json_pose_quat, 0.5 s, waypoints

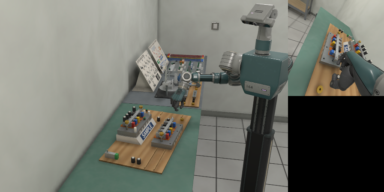R 76 -484 111, 1 0 -100, 100 10 1, 18, tips 16 24 107, 17 70 107, 6 43 74, -10 40 66, -22 39 59. Base. Camera 1581 572 959, -69 -62 -38, -67 74 -1
{"arm": {"position": [0.076, -0.484, 0.111], "rotation": [0.005, 0.672, 0.741, 0.005], "gripper": 0.018, "thumb": [0.016, 0.024, 0.107], "index": [0.017, 0.070, 0.107], "middle": [0.006, 0.043, 0.074], "ring": [-0.010, 0.040, 0.066], "little": [-0.022, 0.039, 0.059]}, "base": [0.000, 0.000, 0.000]}

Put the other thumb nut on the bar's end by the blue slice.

{"arm": {"position": [0.026, -0.498, 0.079], "rotation": [-0.001, 0.584, 0.812, 0.000], "little": [-0.021, 0.039, 0.059]}}
